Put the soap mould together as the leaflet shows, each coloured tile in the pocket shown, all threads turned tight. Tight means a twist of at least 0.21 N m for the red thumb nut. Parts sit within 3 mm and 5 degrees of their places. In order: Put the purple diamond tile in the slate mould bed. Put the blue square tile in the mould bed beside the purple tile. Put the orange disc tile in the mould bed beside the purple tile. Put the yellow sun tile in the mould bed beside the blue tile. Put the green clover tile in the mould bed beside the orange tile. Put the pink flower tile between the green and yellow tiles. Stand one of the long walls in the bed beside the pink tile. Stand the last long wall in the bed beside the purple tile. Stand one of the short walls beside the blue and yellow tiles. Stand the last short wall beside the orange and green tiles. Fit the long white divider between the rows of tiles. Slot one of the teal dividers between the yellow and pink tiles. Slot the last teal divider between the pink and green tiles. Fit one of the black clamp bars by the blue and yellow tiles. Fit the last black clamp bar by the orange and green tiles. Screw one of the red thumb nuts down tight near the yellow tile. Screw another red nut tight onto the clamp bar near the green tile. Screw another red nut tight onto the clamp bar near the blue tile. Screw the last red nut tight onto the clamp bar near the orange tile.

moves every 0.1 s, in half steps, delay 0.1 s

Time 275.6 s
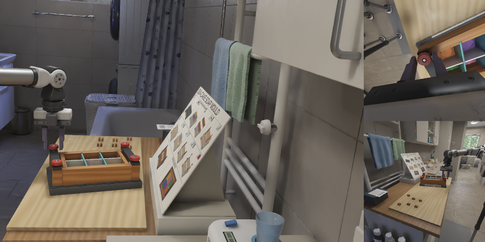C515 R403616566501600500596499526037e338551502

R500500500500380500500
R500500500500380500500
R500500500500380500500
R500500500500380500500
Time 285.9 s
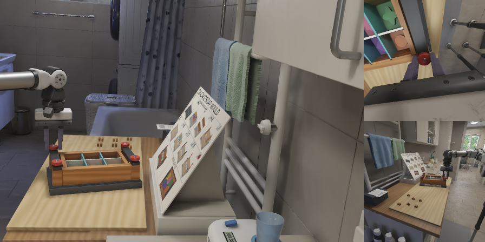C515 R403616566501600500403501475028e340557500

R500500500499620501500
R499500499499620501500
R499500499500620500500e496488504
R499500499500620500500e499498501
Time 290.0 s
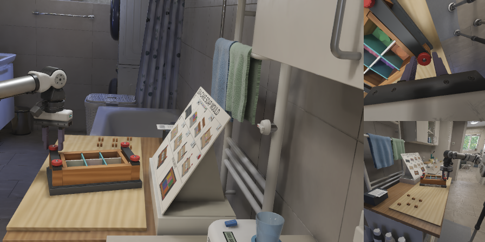C515 R403617566501600499400501498037e343570499

R500500500500388500463
R499500499500428500500
R500502500500472500500
hold
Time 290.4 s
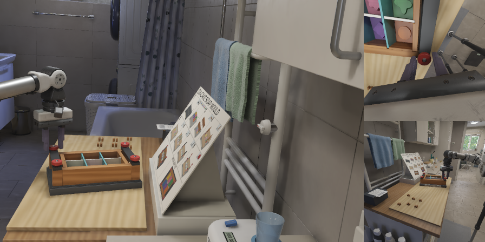C515 R403617566501600500427501432037e343571499

hold
hold
hold
hold
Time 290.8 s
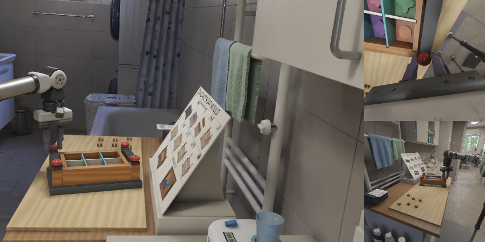C515 R403617566501600500428500431029e343571499

hold
hold
R500500500500548500500
R500500500500594500500
R500500500500618500500
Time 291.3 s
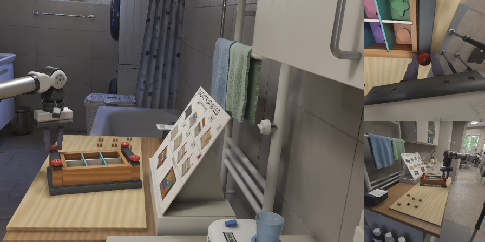C515 R403617566501600499414501448028e342570499

R500500500500620500500
R500500500500620500500
R500500500500618500500
R500500500500618500500
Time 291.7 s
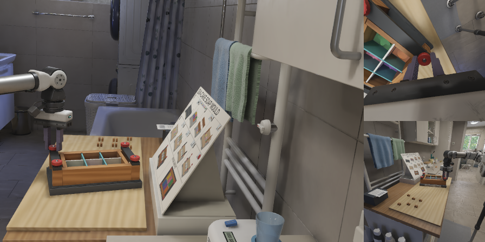C515 R403617566501600499405501531028e341563499

R500500500500620500500
R500500500500620500500
R500500500500620500500
R500500500500620500500
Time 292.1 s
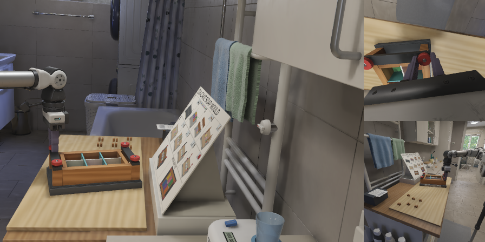C515 R403617566501600499461501592028e339555501

R500500500500620500500e493466510
R500500500500620500500e499496501
R500500500500620500500
R500500500500618500500e500500500
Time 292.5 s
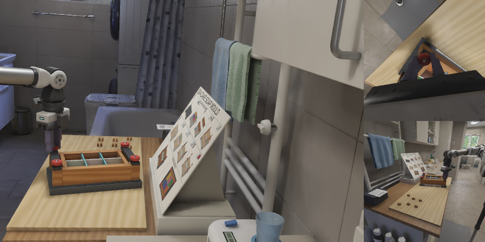C515 R403617566501600500544500590028e338549502

R500500500500620500500e500500500
R500500500500620500500e500502500
R500500500500620500500e500502500
R500500500499622501500
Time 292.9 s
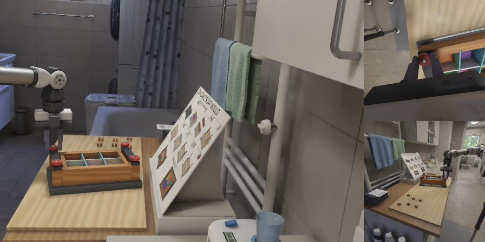C515 R403617566501600500596499527027e338549503

R500500500499616501500e499470510
R499500499500576500500
R499500499500532500500
hold
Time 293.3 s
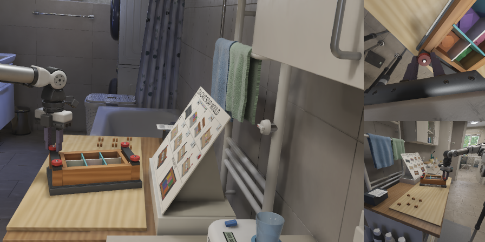C515 R403617566501600500593499464029e338545504

hold
R500500500500502500510
R500500500500502500509
hold
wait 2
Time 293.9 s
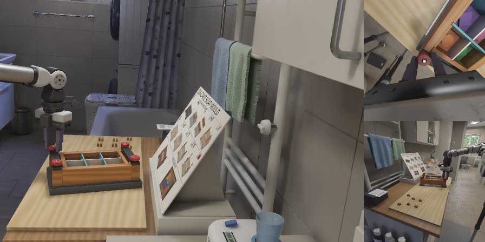C515 R403617566501600499593499463038e337545504

hold
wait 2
R500480500
R497456500
R490436499e482490502
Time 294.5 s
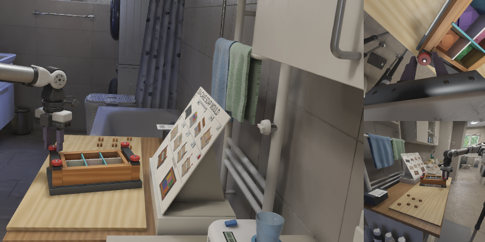C515 R403616566501600499593499462038e337544504

R480428497500500500522e477512492
R466428495e466512492
R452434492e450500496
R450448493
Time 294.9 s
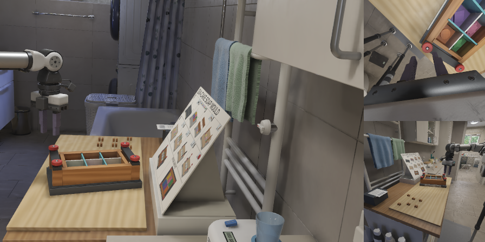C515 R399601565501600500593499462038e332544503

R458464495
R476482496
hold
hold
